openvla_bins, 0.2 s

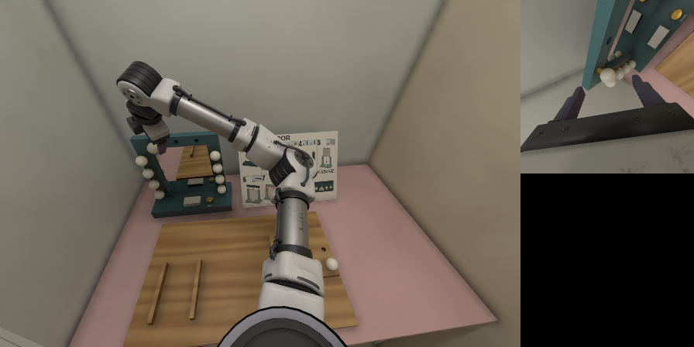R -323 -107 575, -39 31 86, 60 80 -2, 86. Base. Head 15 42. Camera 669, 0 -74 -67

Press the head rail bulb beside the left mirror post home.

130 125 132 102 130 142 199 128 128 128 128 128
